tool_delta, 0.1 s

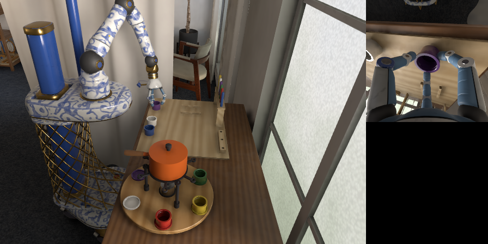R -123 792 1428, 13 96 -25, 55 14 82, 51, tips 0 -34 147, 29 16 146, -29 17 147. Base. Camera 840, 3 54 84, 100 -5 0

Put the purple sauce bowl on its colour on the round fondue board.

R498499499500500500484t500513495i484491493m516490493 B500500500
